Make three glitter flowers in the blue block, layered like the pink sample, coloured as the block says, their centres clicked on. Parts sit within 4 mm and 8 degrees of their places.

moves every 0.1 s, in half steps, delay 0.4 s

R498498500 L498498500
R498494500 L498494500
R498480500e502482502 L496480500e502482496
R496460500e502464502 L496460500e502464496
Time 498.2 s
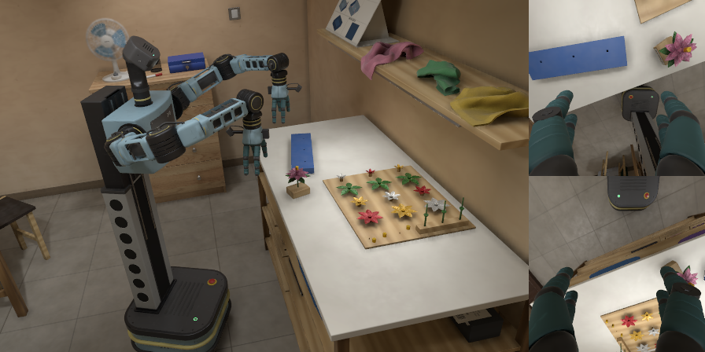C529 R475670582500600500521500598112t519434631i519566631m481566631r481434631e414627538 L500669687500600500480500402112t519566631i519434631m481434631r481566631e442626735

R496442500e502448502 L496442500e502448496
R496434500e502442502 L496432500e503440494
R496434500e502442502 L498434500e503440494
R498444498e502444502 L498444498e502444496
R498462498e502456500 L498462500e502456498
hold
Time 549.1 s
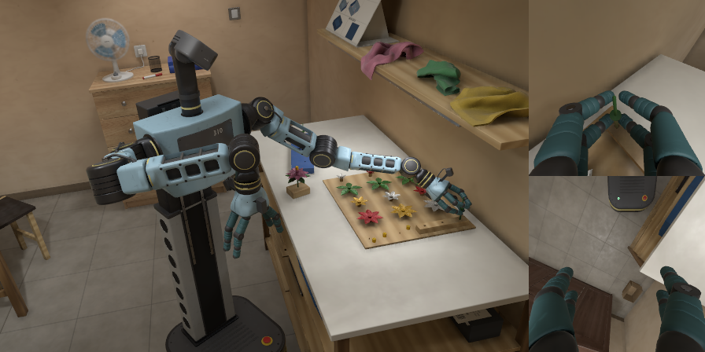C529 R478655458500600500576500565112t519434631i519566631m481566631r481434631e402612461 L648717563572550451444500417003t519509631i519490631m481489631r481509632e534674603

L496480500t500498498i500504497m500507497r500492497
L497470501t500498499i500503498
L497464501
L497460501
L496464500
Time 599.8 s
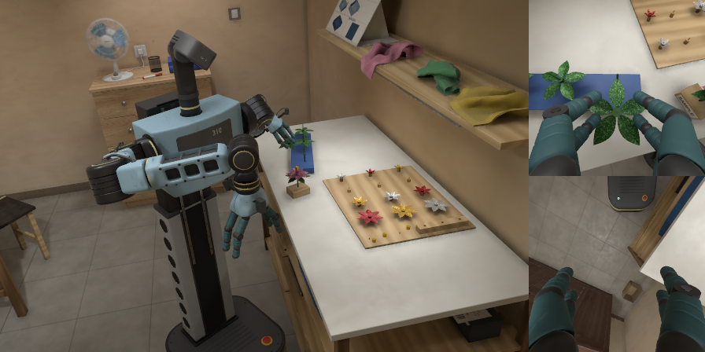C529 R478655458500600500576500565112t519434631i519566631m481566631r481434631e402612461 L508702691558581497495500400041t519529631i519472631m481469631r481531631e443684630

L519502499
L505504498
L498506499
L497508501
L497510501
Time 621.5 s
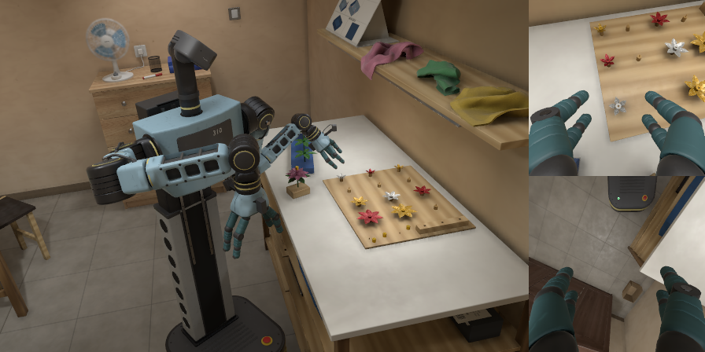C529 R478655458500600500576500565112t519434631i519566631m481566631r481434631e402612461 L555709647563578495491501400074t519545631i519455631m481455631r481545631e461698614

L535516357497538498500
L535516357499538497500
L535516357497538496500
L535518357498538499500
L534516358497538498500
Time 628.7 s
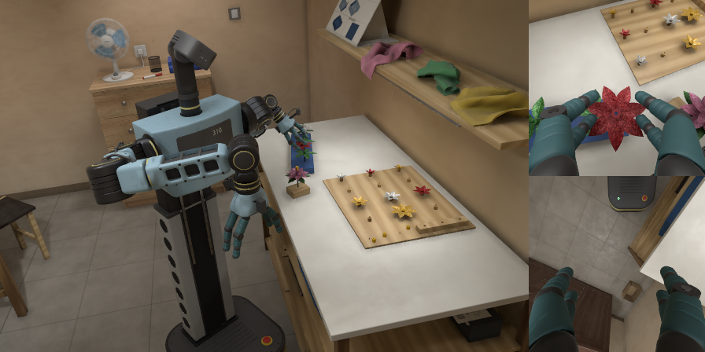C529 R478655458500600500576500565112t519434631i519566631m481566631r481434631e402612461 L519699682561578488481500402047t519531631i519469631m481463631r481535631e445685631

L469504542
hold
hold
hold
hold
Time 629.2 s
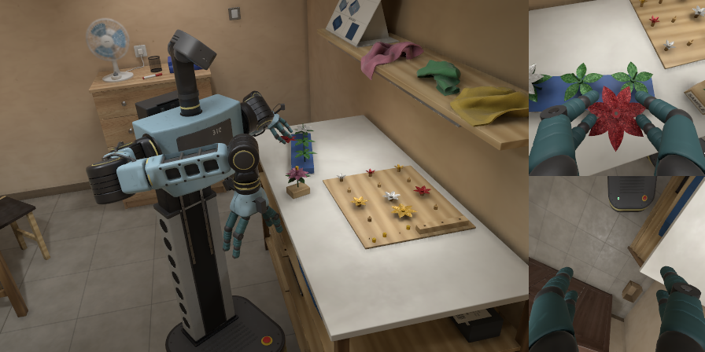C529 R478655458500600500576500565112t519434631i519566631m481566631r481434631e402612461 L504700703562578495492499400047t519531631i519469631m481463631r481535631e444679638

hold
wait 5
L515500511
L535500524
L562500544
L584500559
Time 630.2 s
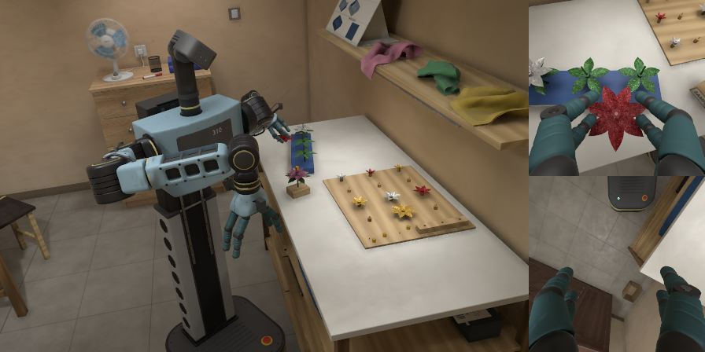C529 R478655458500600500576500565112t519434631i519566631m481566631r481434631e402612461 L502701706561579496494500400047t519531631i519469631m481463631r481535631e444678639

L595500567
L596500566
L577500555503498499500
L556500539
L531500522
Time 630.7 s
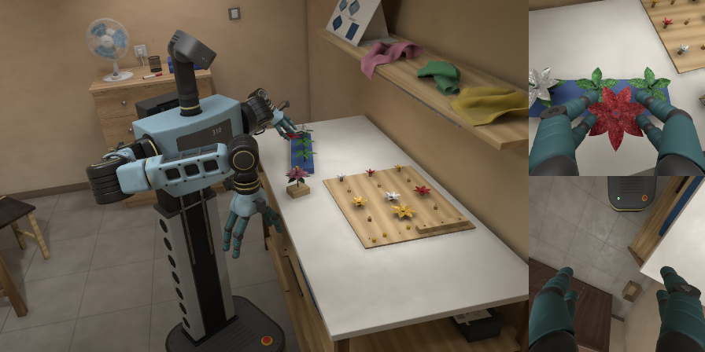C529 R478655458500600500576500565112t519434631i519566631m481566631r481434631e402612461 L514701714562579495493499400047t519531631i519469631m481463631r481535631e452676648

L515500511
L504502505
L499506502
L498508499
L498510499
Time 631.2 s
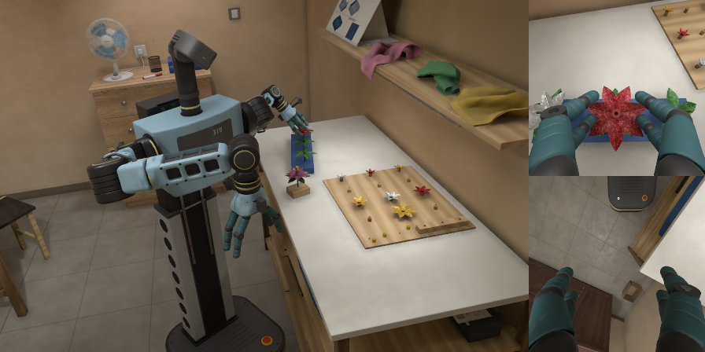C529 R478655458500600500576500565112t519434631i519566631m481566631r481434631e402612461 L525701721562579496494500400047t519531631i519469631m481463631r481535631e461672655

L498514499
L497520501
L499530502
L500538500
L500536500
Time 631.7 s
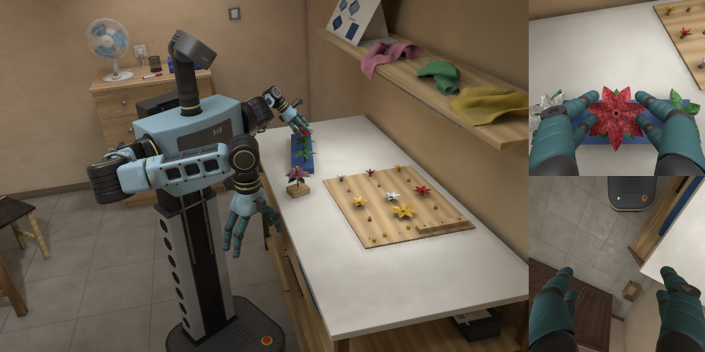C529 R478655458500600500576500565112t519434631i519566631m481566631r481434631e402612461 L525703722562579496494500400047t519531631i519469631m481463631r481535631e461672655

L500530500
L498518499
hold
hold
L498500499
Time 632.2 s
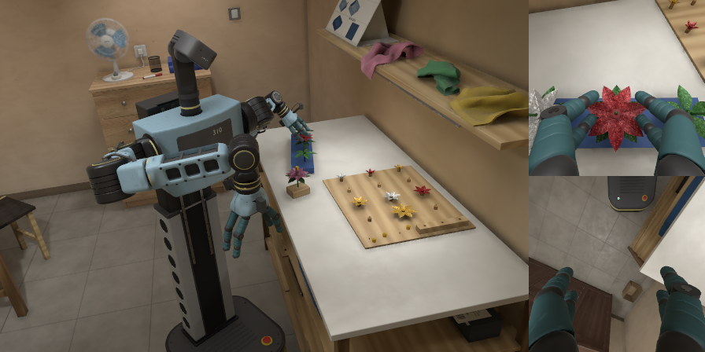C529 R478655458500600500576500565112t519434631i519566631m481566631r481434631e402612461 L525710722562579496494500400047t519531631i519469631m481463631r481535631e462674654

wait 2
Lt500501500i500499500m500503500r500497500
L497496501t500505500i500495500m500499500r500501500
L497492501t500509500i500491500m500496500r500505500
L498486499t500509500i500490500m500495500r500506500
L506470490500504500500r500506500
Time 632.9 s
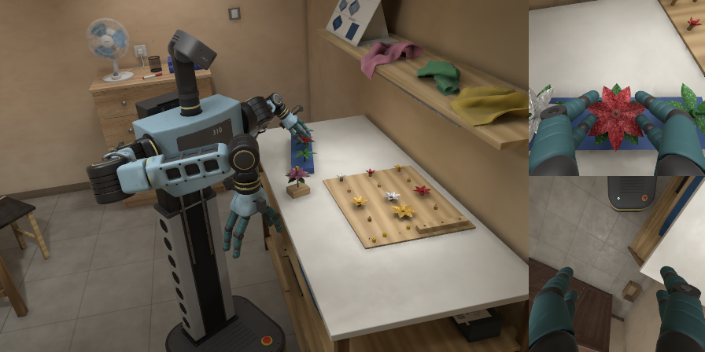C529 R478655458500600500576500565112t519434631i519566631m481566631r481434631e402612461 L525711722562579497494500400047t519532631i519469631m481463631r481535631e462675653

L514454476500508500500r500503500
L531448444500518500500e498508495
L548454415498528499500t500504500i500496500m500497500r500504500
L563472388498536499500m500497500
L570490376498540499500r500503500
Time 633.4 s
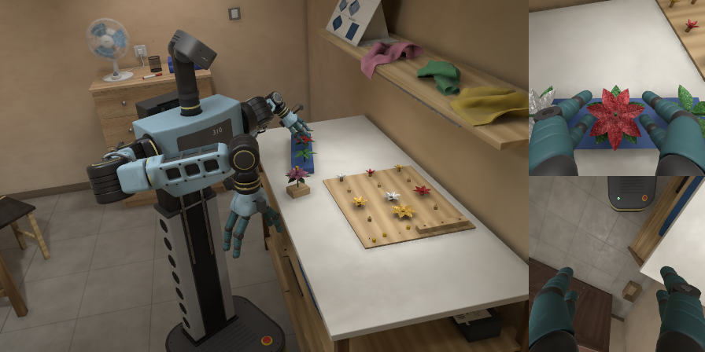C529 R478655458500600500576500565112t519434631i519566631m481566631r481434631e402612461 L526708721562579496493500400066t519541631i519459631m481459631r481541631e462674654

L573506371499542497500
L574512369499544497500
L574516369497544496500
L574516369497544498500
L574516369497544498500
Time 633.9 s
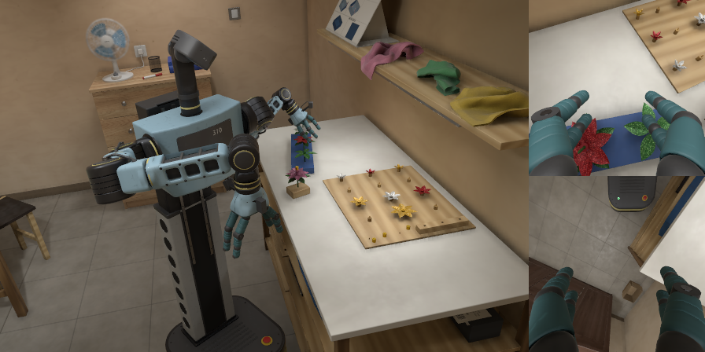C529 R478655458500600500576500565112t519434631i519566631m481566631r481434631e402612461 L538702700559579483472500404074t519545631i519455631m481456631r481545631e462678650

L574516369497544498500
L574516369497544498500
L574516369498542499500
L574514369498544499500
L574514369498544499500
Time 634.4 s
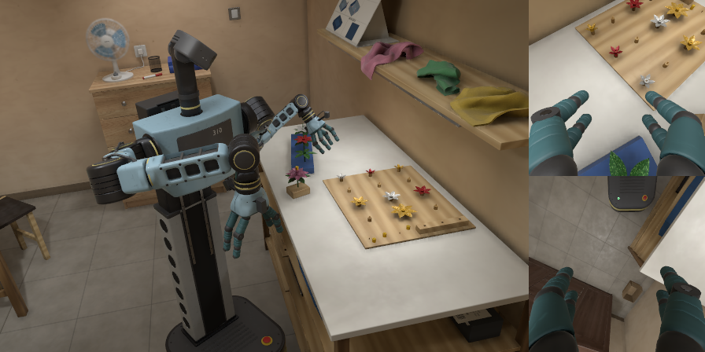C529 R478655458500600500576500565112t519434631i519566631m481566631r481434631e402612461 L552706675552578466445500416074t519545631i519455631m481456631r481545631e467683647

L574514369497544496500
L575514368497542496500
L575514368497542496500
L574514369498542499500
L574514369498544499500
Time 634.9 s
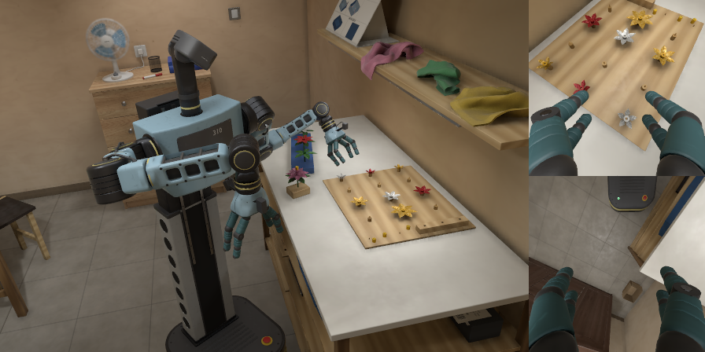C529 R478655458500600500576500565112t519434631i519566631m481566631r481434631e402612461 L567709649540578451423500436074t519545631i519455631m481456631r481545631e477686645

L574514369498544499500
L574514369498544499500
L574514369499542497500
L574514369499542497500
L573514371499542497500
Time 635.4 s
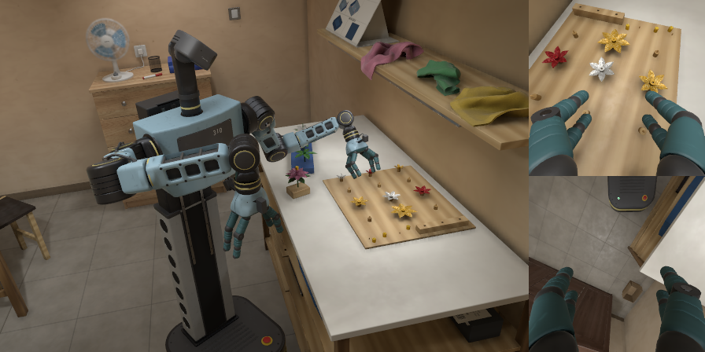C529 R478655458500600500576500565112t519434631i519566631m481566631r481434631e402612461 L581712623525577441408499460074t519545631i519455631m481456631r481545631e494686643

L572514373498542499500
L569512381499538497500
L557508403499532497500
L541504431499522497500
L524500461
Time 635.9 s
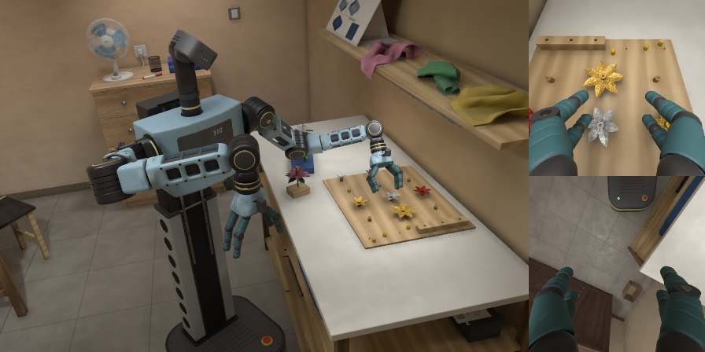C529 R478655458500600500576500565112t519434631i519566631m481566631r481434631e402612461 L596716597506576435401499489074t519545631i519455631m481455631r481545631e516680635

L510498483499506497500
L503498495
hold
hold
hold
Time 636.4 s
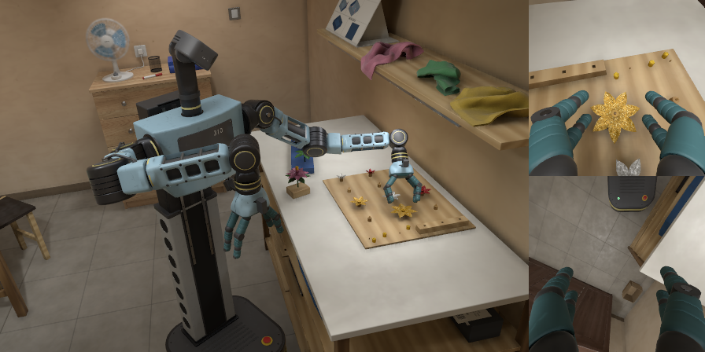C529 R478655458500600500576500565112t519434631i519566631m481566631r481434631e402612460 L604718583496575434400499505074t519545631i519455631m481455631r481545631e529674625

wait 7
L496496500
hold
hold
hold
L496512503
L496528503
L496540503
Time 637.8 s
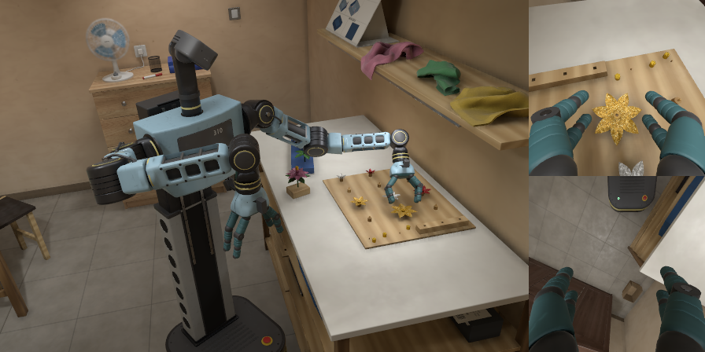C529 R478655458500600500576500565112t519434631i519566631m481566631r481434631e402612460 L604718583497575434400500505074t519545631i519455631m481455631r481545631e529674624

L496540500501500498500
L496532500
L496520500t500494500i500505500m500505500r500494500
L497510501t500488500i500511500m500512500r500488500
L497504501t500488500i500511500r500488500
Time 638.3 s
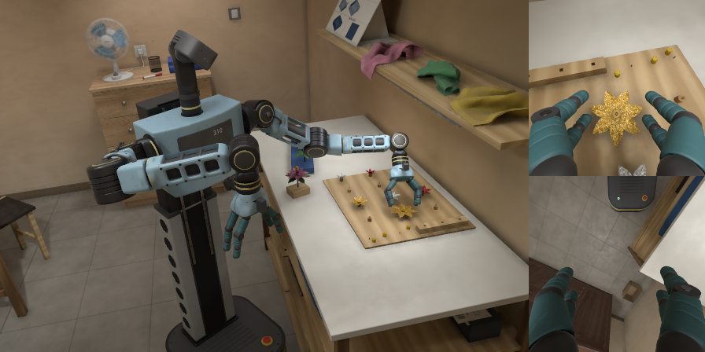C529 R478655458500600500576500565112t519434631i519566631m481566631r481434631e402612460 L604723583496575434400500505074t519545631i519455631m481455631r481545631e529675623

L497502501t500499500i500502500m500501500r500499500
Lt500499500i500502500m500503500r500497500
hold
Lt500497500i500503500m500505500r500495500
hold
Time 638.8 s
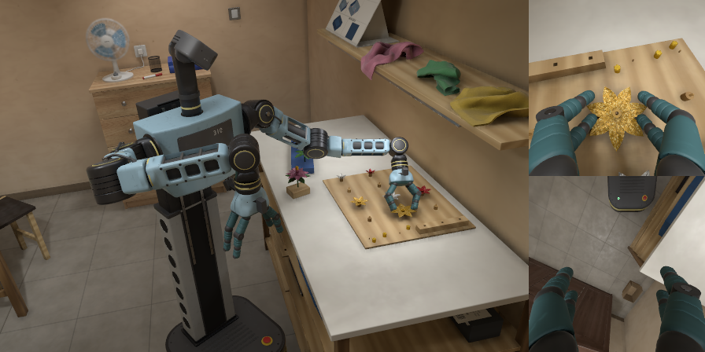C529 R478655458500600500576500565112t519434631i519566631m481566631r481434631e402612460 L604726583497576435400500505054t519534631i519464631m481463631r481537631e529675622

hold
Lm500504499
L497496501
L497488501
L497478501
L496470500
L496468500
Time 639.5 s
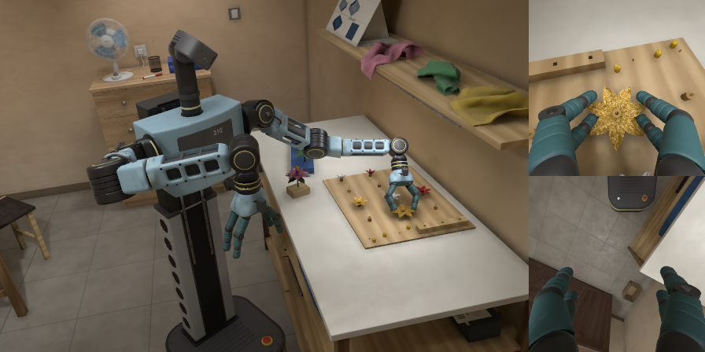C529 R478655458500600500576500565112t519434631i519566631m481566631r481434631e402612460 L604726583497576435400500505051t519533631i519466631m481464631r481536631e529675622

L496476500
hold
hold
hold
hold
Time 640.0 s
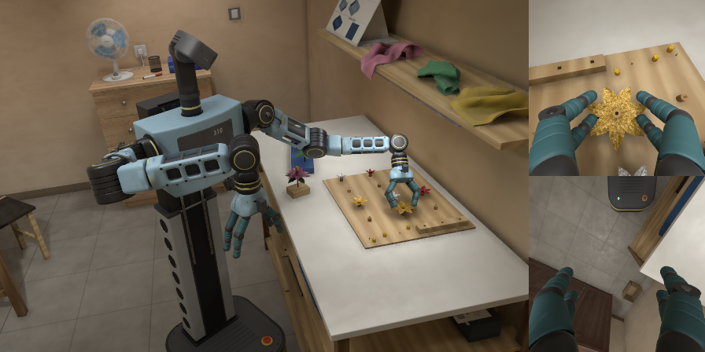C529 R478655458500600500576500565112t519434631i519566631m481566631r481434631e402612460 L604722583497576435400500505051t519533631i519466631m481464631r481536631e529675624

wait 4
L497496501e500512475
Le500524447
Le500530422
Le505524409
L497500498e509512402
Le514498402
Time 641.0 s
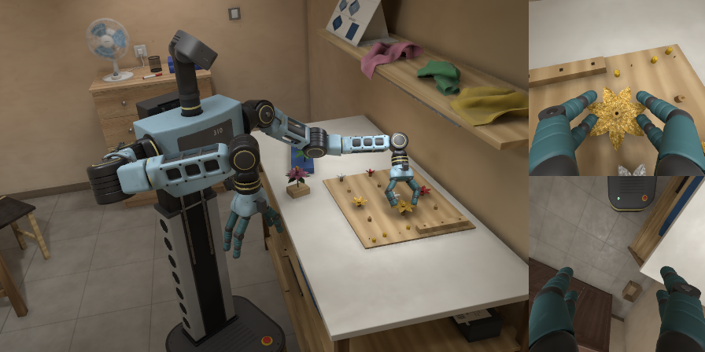C529 R478655458500600500576500565112t519434631i519566631m481566631r481434631e402612460 L604721583497576435400500505051t519533631i519466631m481464631r481536631e529676621

Le518486402
Le522474407
L493500496502500501500e526462414
Le528452422
L495500497e530442430
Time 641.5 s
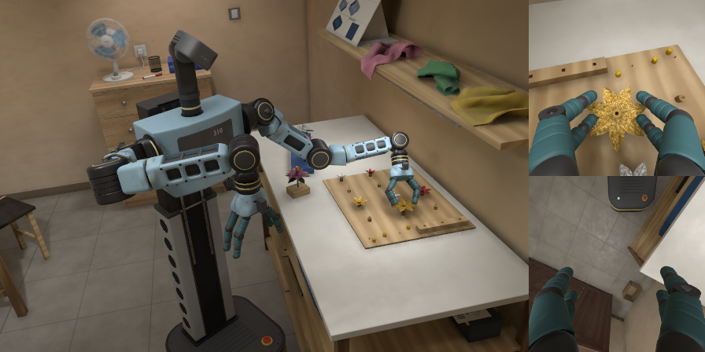C529 R478655458500600500576500565112t519434631i519566631m481566631r481434631e402612460 L604720583498575434400501505051t519533631i519466631m481464631r481536631e530679604

Le533434441
Le535424451
L495498497e535418462
L490496501503500502500e531418469
L473490515503494502500e517438461
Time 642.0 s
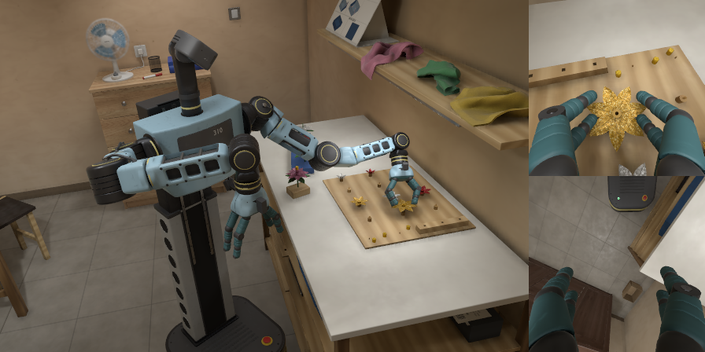C529 R478655458500600500576500565112t519434631i519566631m481566631r481434631e402612460 L604721583499575434400501504051t519533631i519466631m481464631r481536631e535670589

L453482535503484502500e501462450
L425474559502472501500e485478437
L406466578502462501500e486474439
L393462589502456501500e495454451
L386460592501454503500e508428470
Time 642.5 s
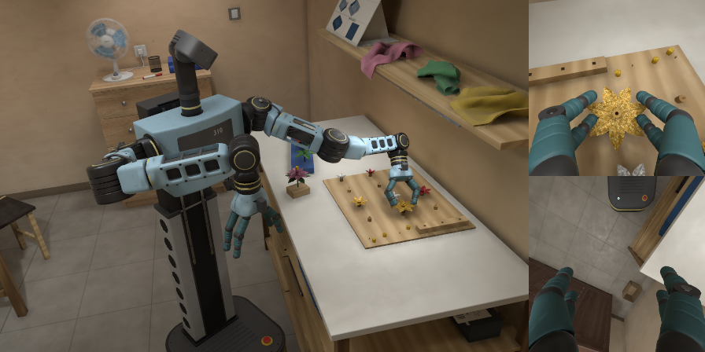C529 R478655458500600500576500565112t519434631i519566631m481566631r481434631e402612460 L603721584499575434400501503051t519533631i519466631m481464631r481536631e540658583

L383462593500454504500e513432489
L383462594500454504500e514446503
L383462594500454504500
L384460595501454503500
L384460595499454502500
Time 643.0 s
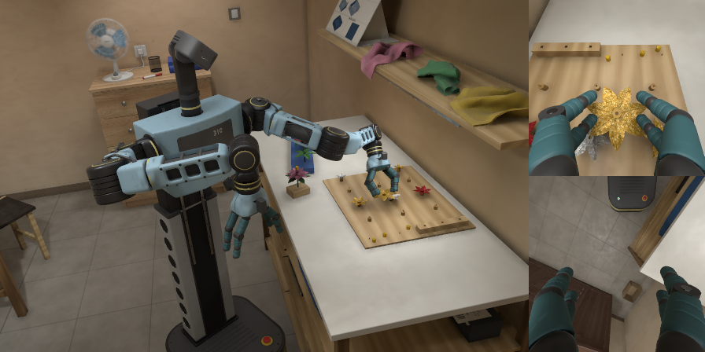C529 R478655458500600500576500565112t519434631i519566631m481566631r481434631e402612461 L585714600518575437403502475051t519533631i519466631m481464631r481536631e539648572

L386460596499454502500
L387460599499454502500e526490568
L387460599499452502500e530472590
L387462599499452502500e530460606
L385466598499452502500e524452624
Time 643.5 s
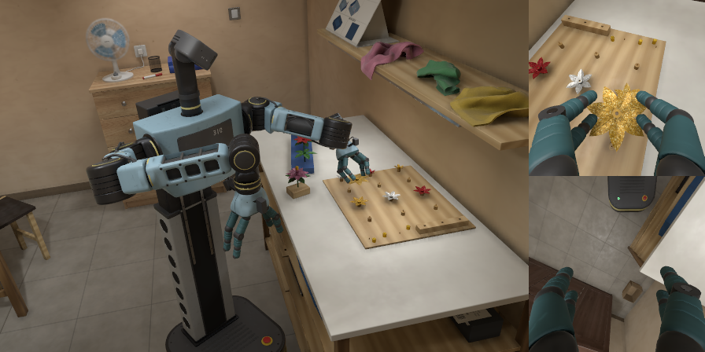C529 R478655458500600500576500565112t519434631i519566631m481566631r481434631e402612461 L564707619536575445416501446051t519533631i519466631m481464631r481536631e542644577

L383468597500452500500e515452637
L383474597502452501500e503452646
Re502496501 L381482598501452503500e486452655
L380494600501452503500e471454658
L380504600499450502500e451468661
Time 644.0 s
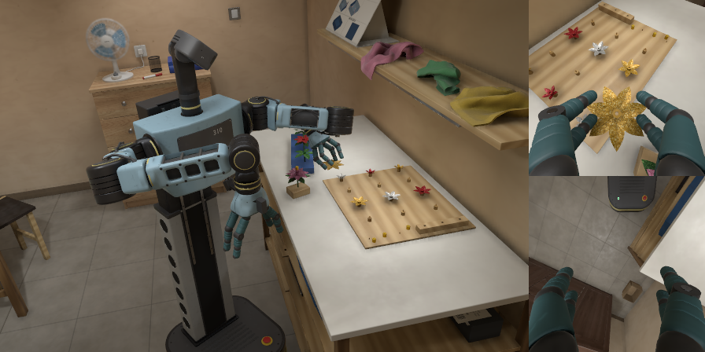C529 R478655458500600500576500565112t519434631i519566631m481566631r481434631e402612461 L543699638552575459438500422051t519533631i519466631m481464631r481536631e547637598

L381514598499450502500e442490648
L383520595499452502500
L388520589501454503500
L408516574501462503500
L430510555502472501500
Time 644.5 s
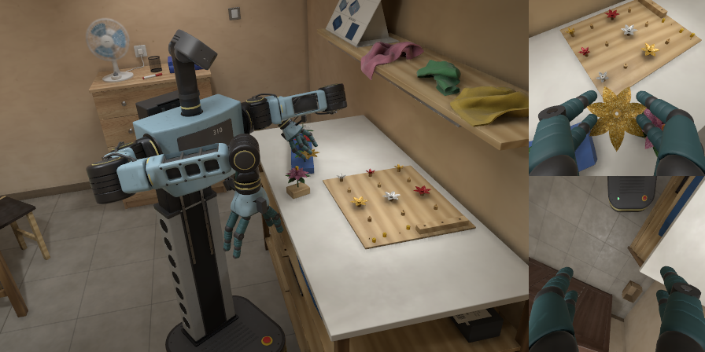C529 R478655458500600500576500565112t519434631i519566631m481566631r481434631e402612461 L521697658563575478466500406051t519533631i519466631m481464631r481536631e542630629

L458506534502482501500
L478502515
hold
hold
hold
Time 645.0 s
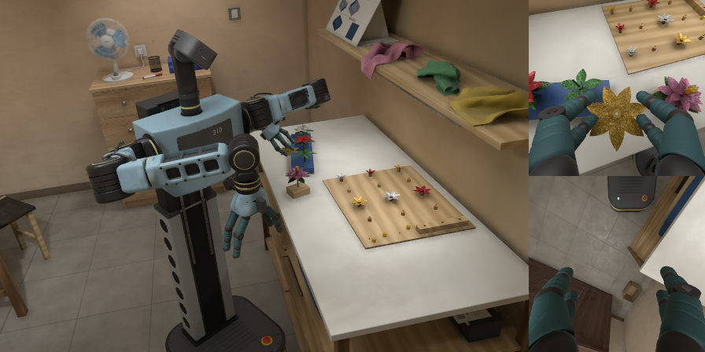C529 R478655458500600500576500565112t519434631i519566631m481566631r481434631e402612461 L503700673566575494491499400051t519533631i519466631m481464631r481536631e531634646

hold
hold
hold
hold
hold
hold
